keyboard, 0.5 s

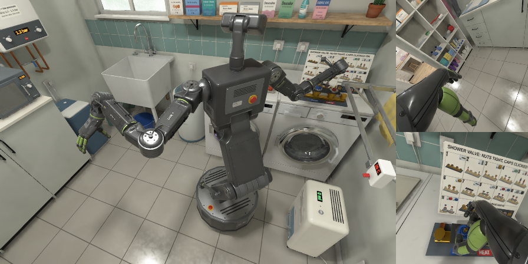R 822 715 1236, -31 92 22, 62 3 78, 29, tips 16 16 107, 16 77 107, 6 43 72, -10 40 63, -22 40 56. L -510 616 613, 1 100 1, 80 -1 60, 96, tips 15 12 123, 21 -106 124, 4 -106 125, -13 -107 122, -28 -104 102. Base. Camera 1700, -4 68 73, 100 5 0

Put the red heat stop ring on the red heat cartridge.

R> a100 f3 w58 k2 q6 l5 middle 0 0 1 ring 0 0 2 little 0 -1 3
